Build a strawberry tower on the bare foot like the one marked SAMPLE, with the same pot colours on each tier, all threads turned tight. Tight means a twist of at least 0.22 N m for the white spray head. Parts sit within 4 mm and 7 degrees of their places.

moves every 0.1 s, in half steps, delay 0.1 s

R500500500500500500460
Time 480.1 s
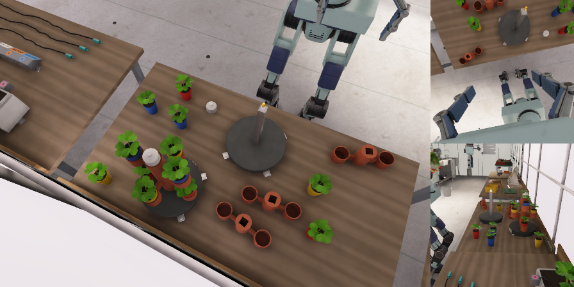C566 R573627381500600500409500541138e593552467

R507516493496494502460
R518540483491486503460
R529562474485478505460
R535576468482472505466
R540584464480470506500
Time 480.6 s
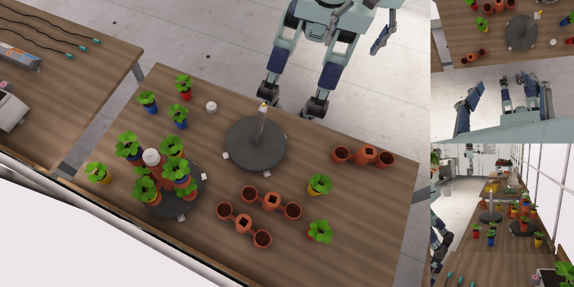C566 R578637377498600492404500529092e594551468

R541588463478468505500
R540586464477468502500
R541586463477468499500
R544588462477470499500
R543588464477468499500
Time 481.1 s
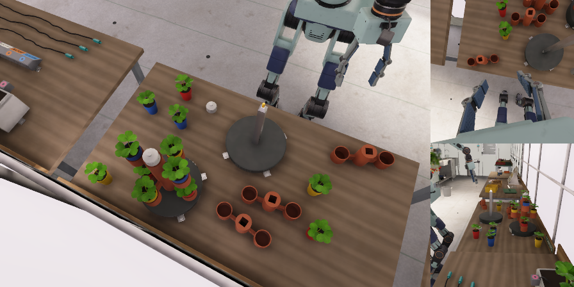C566 R589661366500596472400500500080e593552464

R543586464478468497500
R541586463477468495500
R542586461477468495500
R541586463478470493500
R544588462479470491500
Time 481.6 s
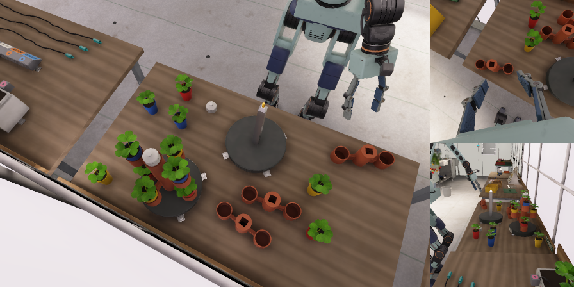C566 R600684356513589455404500471080e584556449

R541584460478470490500
R536574464481472490500
R530560469487478491500
R519538479492488495500
R507518490
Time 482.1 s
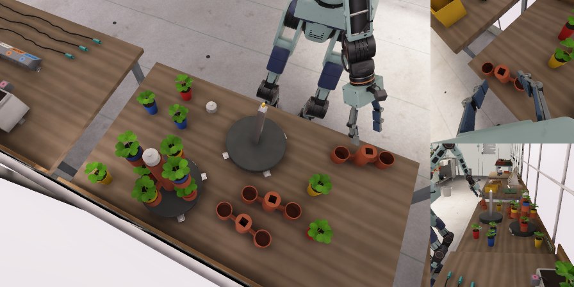C566 R610704347531580448414500449080e562575427

hold
hold
hold
R501504498
R507518490
R512534479
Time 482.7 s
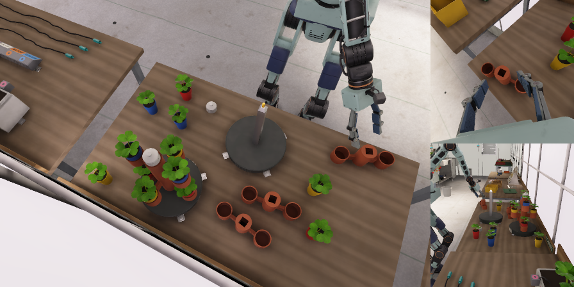C566 R610705346532579447414500449080e560578424

R517548470
R520552465499500502486
R520546470
R515534477
R506518487
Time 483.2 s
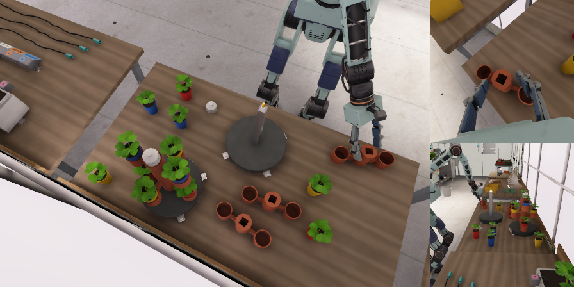C566 R614717339532579447414500448070e564587413

hold
hold
R500500500500500500478
R500500500
hold
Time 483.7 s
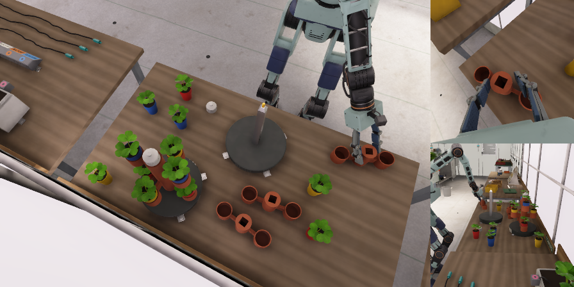C566 R615720337531579447414500449066e565590410

hold
hold
hold
R500494500
R497468501
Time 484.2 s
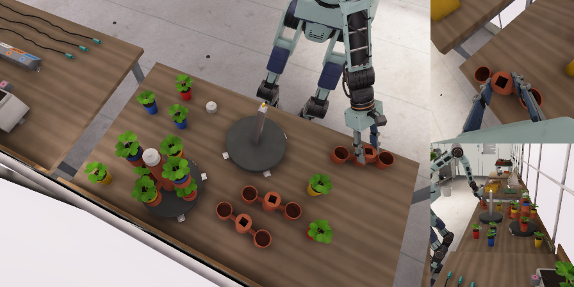C566 R615720337531579447414500449049e565590410

R492436502500502500500
R475416505500504500500
R457404507500506500500
R447404508498508499500
R444404509498508499500
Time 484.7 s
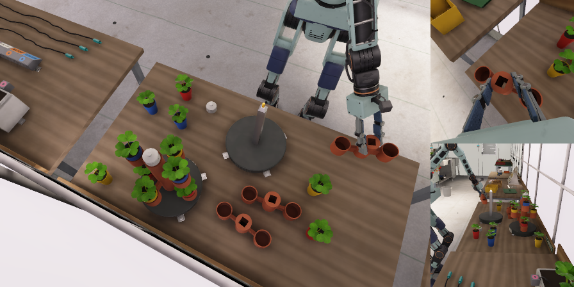C566 R610703338530579446413500451049e564577423

R444408509500508500500
R440404508500508500500
R440406508500508500500
R440410508500508500500
R440410508500508500500
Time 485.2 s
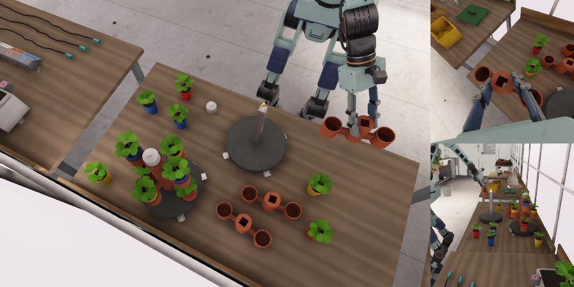C566 R592674341525579444409500459049e561565446

R438410507498506499500
R434412509498506499500
R427416509500508500500
R421424510500508500500
R414432511500508500500
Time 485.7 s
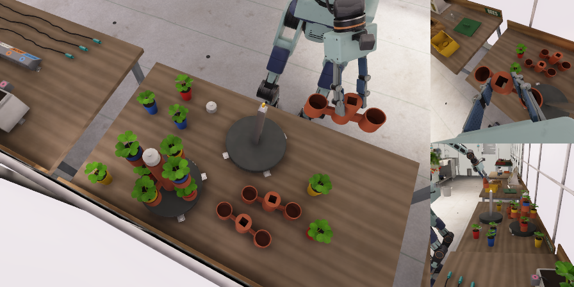C566 R574650345521579442406499466049e562559464

R406444512498508499500
R400458513498508499500
R395474515500508500500
R389488516500508500500
R389498516500508500500
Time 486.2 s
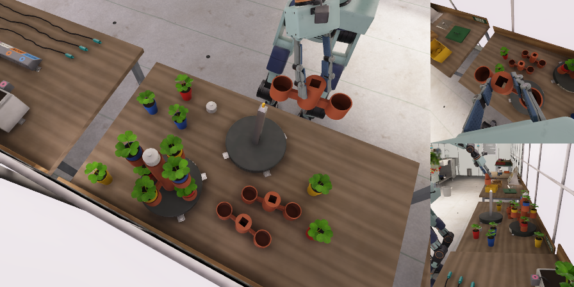C566 R548638349517579441404500472049e558560472

R391504517500510500500
R415512513500508500500
R436516510499506502500
R468510505e481512504
R489504502
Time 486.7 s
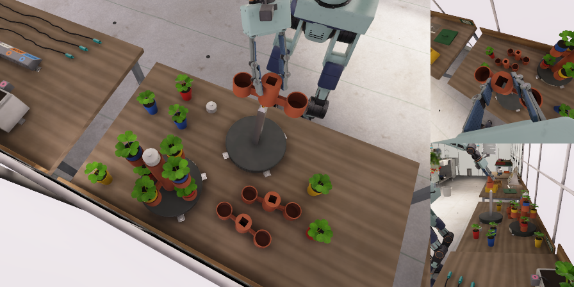C566 R524641353513579440402500478049e548565474

hold
hold
hold
hold
R501520498
R499540497
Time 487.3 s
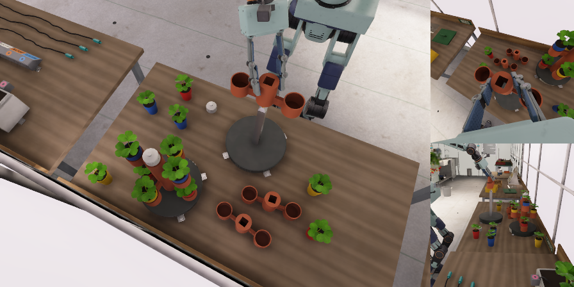C566 R524641353513579440402500479049e547566475

R499544497
R498538499
R500538500
R500542500
R500556500
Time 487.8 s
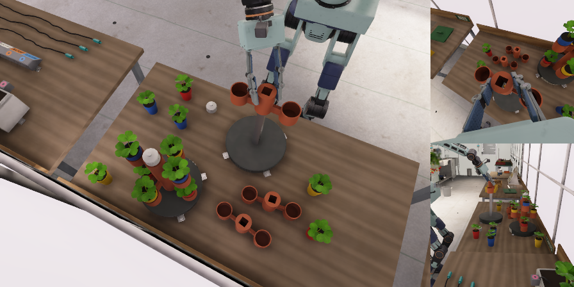C566 R524652353513579440402500479049e543569473

R501572503
R502578501
R500582500
R500582500
R502582501
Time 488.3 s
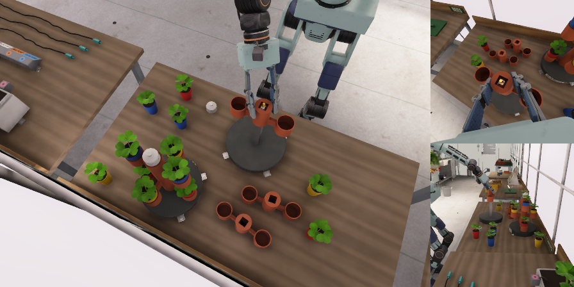C566 R524671353513579440402500479049e535575470

R502580501
R502580501
R500580500
R500580500
R500574500
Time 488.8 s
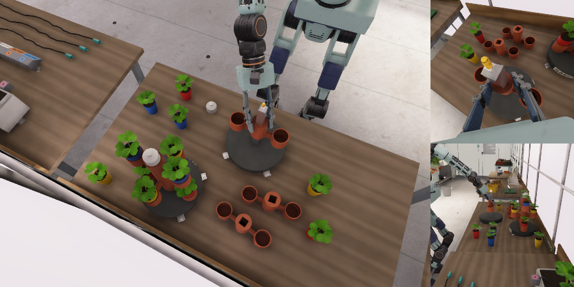C566 R524694353513579440402500479049e527585464

R502562501
R502548501
R500532500
R500516500
hold
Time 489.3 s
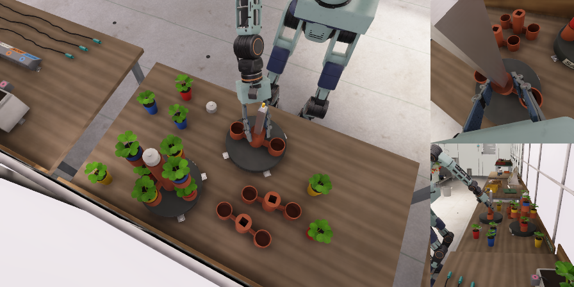C566 R524710353513579440402500479049e521594459

hold
R500502500501500498526
hold
hold
hold
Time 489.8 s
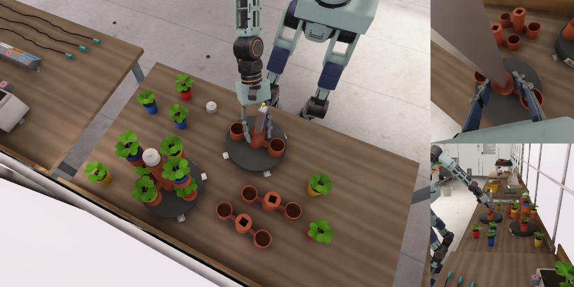C566 R524710353513579440402500479061e521595459

R500498500
hold
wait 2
R494474520
R489450543
R477438564
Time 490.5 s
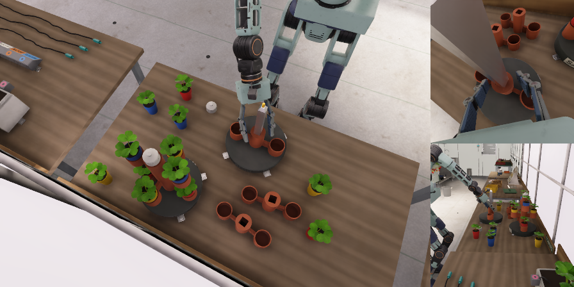C566 R524710353513579440402500478075e521593461

R464444577
R448460586498502499500
R441478590496504499500
R439492582489516498500
R439498577483526496500
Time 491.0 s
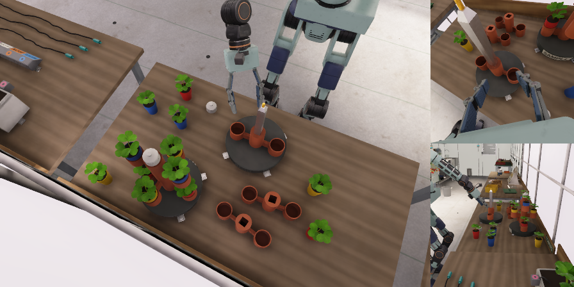C566 R513696375512578439402499481075e524588485

R441502576481532497500
R439504575479532498500
R439510575478534500500
R440512573480532501500
R441518576480534501500
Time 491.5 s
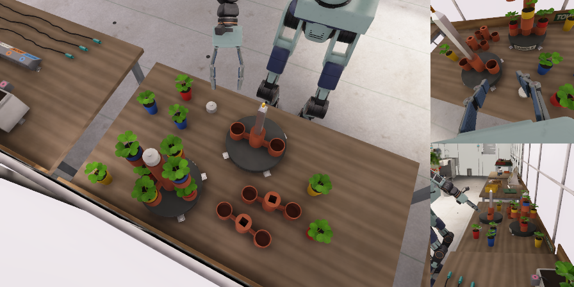C566 R497696396493566425400500509075e526598515

R441520576481534504500
R441522571482530505500
R439526575484528506500
R435532577491518503500
R434536574
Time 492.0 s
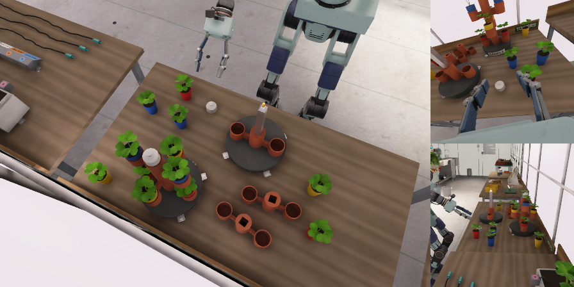C566 R481702417468551420407500538075e535619540

R443536551
R454532527
R473522508
R490508501
hold
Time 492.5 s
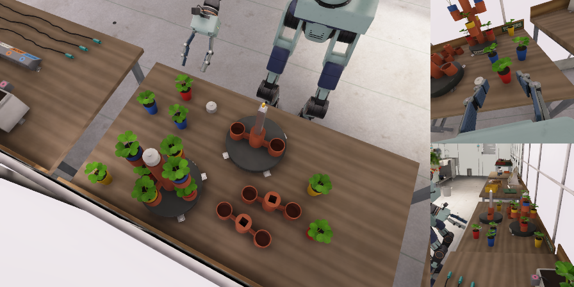C566 R468711429466550420408501540075e538634546

hold
hold
R490512482
R478526461
R469538441
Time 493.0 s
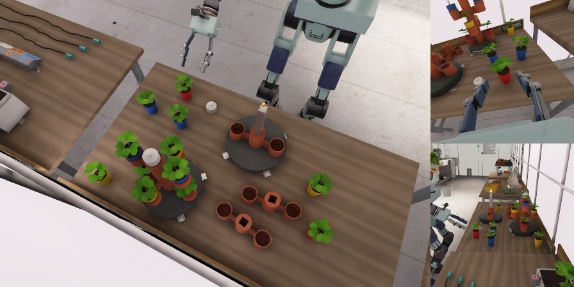C566 R467711428466550421408500540075e537634545

R468542436500502500489
R474538442
R481528456
R491514477
hold
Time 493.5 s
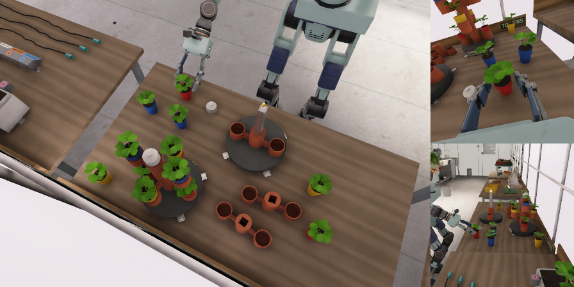C566 R459721413466550421408501540064e525642532

hold
R500498500500500500482
hold
hold
hold
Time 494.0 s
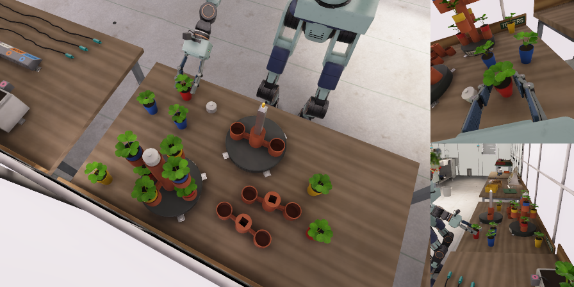C566 R459722412465551421408501540052e524642531

R500496500
R500472500
R505446496500498500500
R526434474502490501500
R551438452500482500500
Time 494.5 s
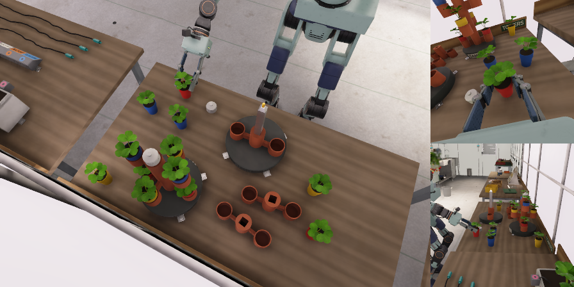C566 R459716412466550421408500540048e524637531

R563450436500478500500
R567458434499478502500
R571464432499478502500
R571466432500478500500
R572468430498478499500
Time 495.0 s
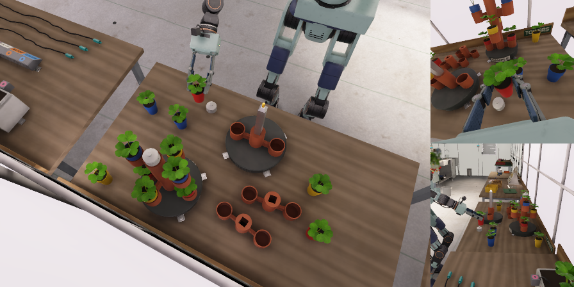C566 R475703396480550416403499522048e521626525

R571472432498478499500
R574472431500478500500
R573474429500478500500
R573480429498478499500
R570488434498478499500
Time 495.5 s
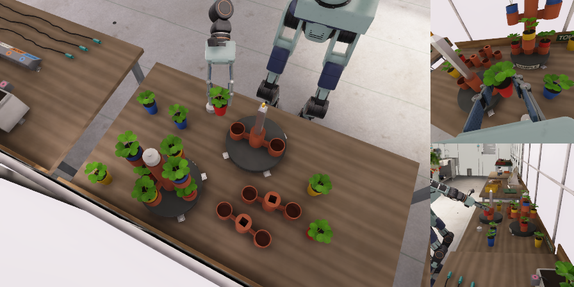C566 R495695376498551414400500502048e516620512

R553506449500484500500
R534520467500490500500
R517518485
hold
hold
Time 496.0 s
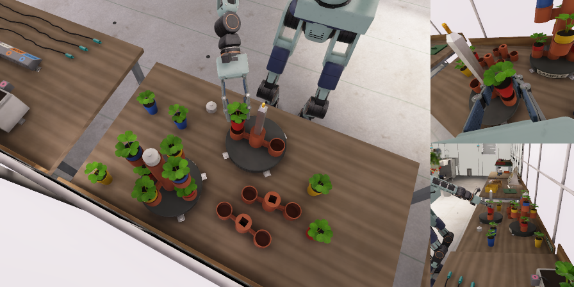C566 R507696364510550414401500489048e512622502

hold
hold
R500520500
R501538498
R499546497
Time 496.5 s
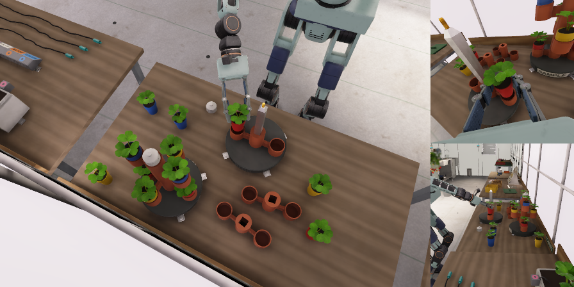C566 R507699364509550414401500489048e511623502

R500544500
R500546500
R500542500
R500524500
R499506502500500500500
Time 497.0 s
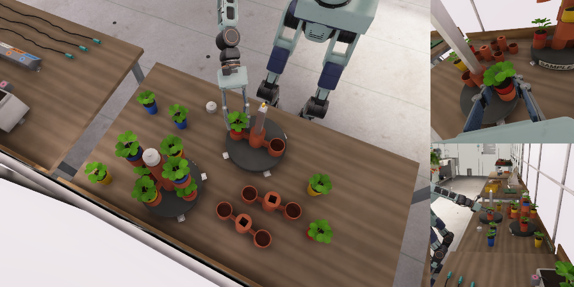C566 R507711363510550414401500489048e509634501

R499502502
hold
R500502500500500500516
hold
hold
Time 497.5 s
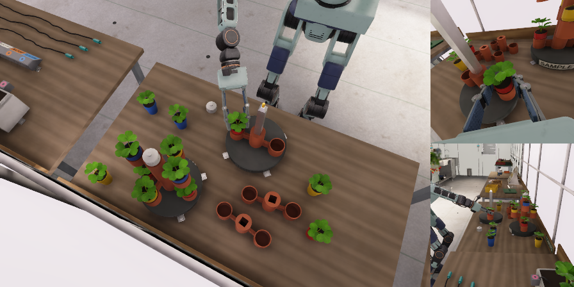C566 R507711364510550414401500489050e509635501

hold
hold
hold
R497486522
R494472546
R491454561
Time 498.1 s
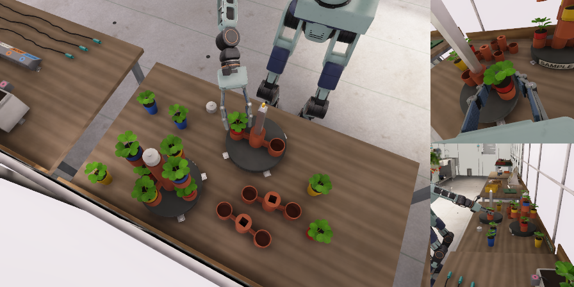C566 R507710365510550414401501489064e510634503

R493442562
R496428550
R496416536
R496408524e531428525
R499410516e530432517
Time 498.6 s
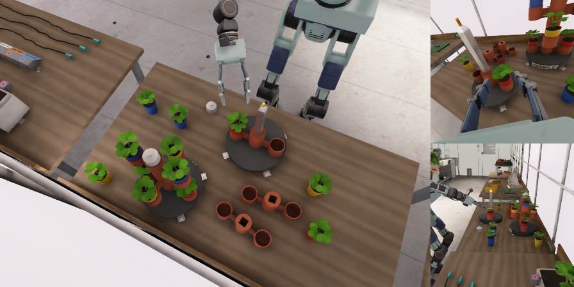C566 R505695379509550414401500490064e518622517

R502424508500498500500e524450514
R499444504e516470508
R499470502e508488505
Re502500504
hold
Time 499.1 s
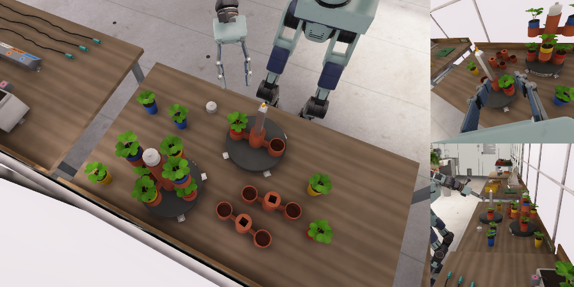C566 R505675382510550414401500489064e524609520

hold
hold
B501500500
B509498500
B522495500
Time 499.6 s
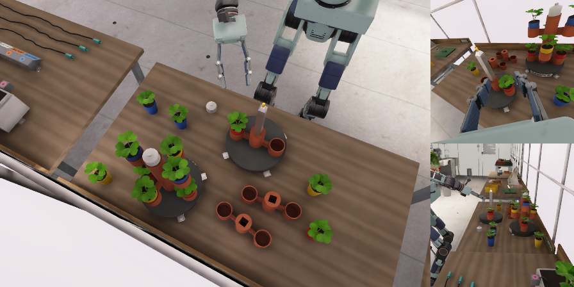C566 R505675382510550414401500489064e523610520

R498502496 B537492500
R498502496 B549490500
B553490500
B551490500
B545491500
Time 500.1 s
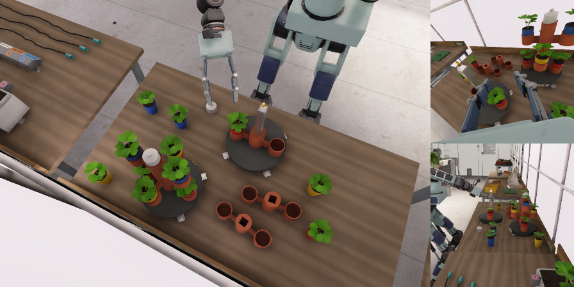C566 R493675365510550414401500489064e511610503

B534493500
B519496500
hold
hold
hold
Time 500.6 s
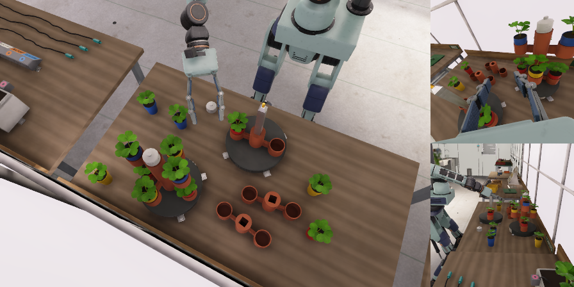C566 R484675352510550414401501489064e502610490

hold
hold
R520486477500500500511
R542472454
R559464436
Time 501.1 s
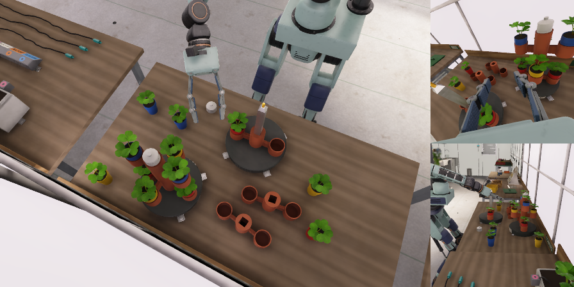C566 R485675352510550414401500489064e502608490

R565458430
R568454425
R571454422
R569458424
R571460425
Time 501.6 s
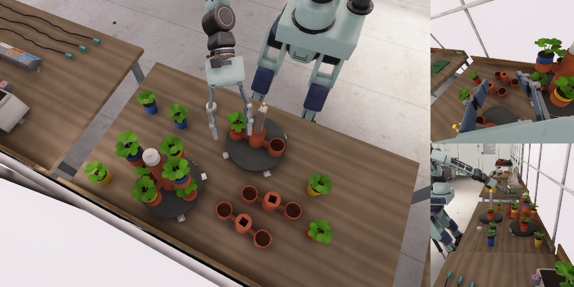C566 R503663331510550414401500489075e503592471

R574468427
R582480427500502500500
R587498430500510500500
R587512437500520500500
R585526448500526500500e583446385
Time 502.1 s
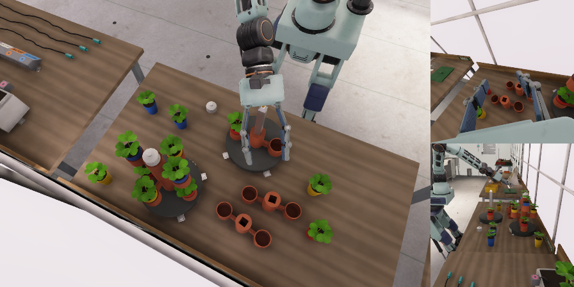C566 R521656312509550414400501490075e513576446

R583538454499530502500e577468383
R577554462500532500500
R575566470500532500500
R576572476500532500500
R578580480502532501500e539560368
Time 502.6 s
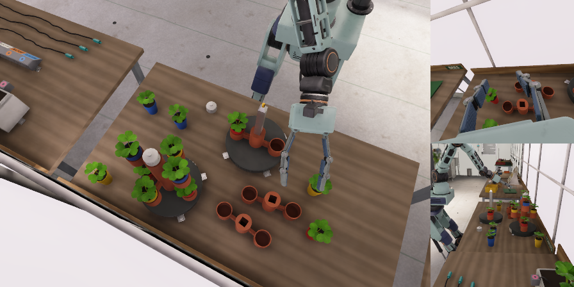C566 R545668298484549414402501519075e531571414

R578580480502532501500
R576580478502532501500
R576580478500532500500
R576580478500532500500e575600396
R573578476500530500500e579604413
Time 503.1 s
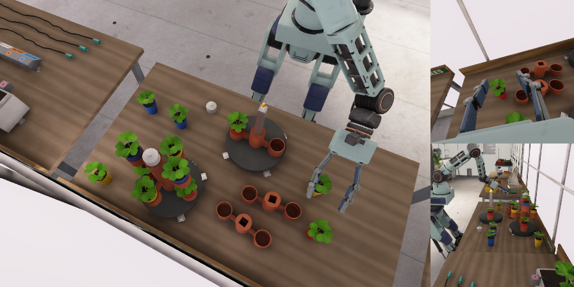C566 R566689292459550424412500548075e545591379

R571580472501530498500e586604427
R552572472500524500500e575590448
R529558474500518500500e555572467
R512534482e525544483
R504512491499502497500e506516494
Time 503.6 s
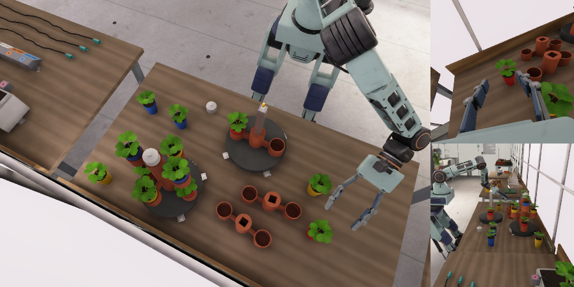C566 R581709285440550437427499568075e566616362

hold
hold
hold
R504498501500508500500
R508496503500516500500
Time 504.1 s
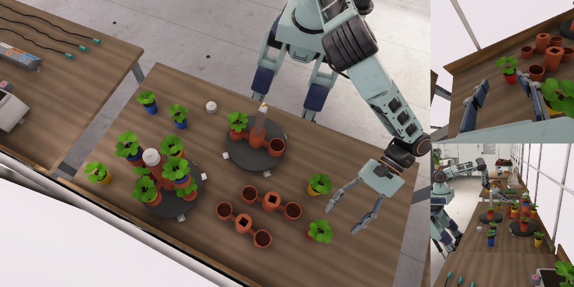C566 R582711283440550437428500569075e566618361

R515494503500522500500
R514494504500528500500
R512498503500530500500
R507500500500530500500
R498504496500522500500
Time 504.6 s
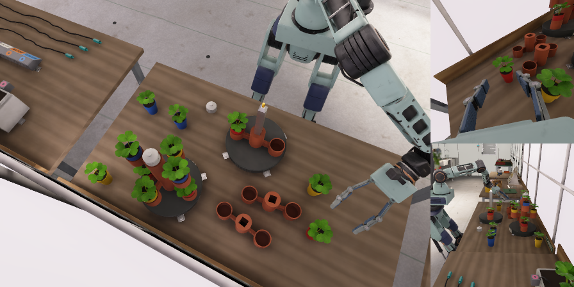C566 R585710284428550452445500583075e576624359

R490508493500514500500
R489506495499508502500
hold
hold
hold
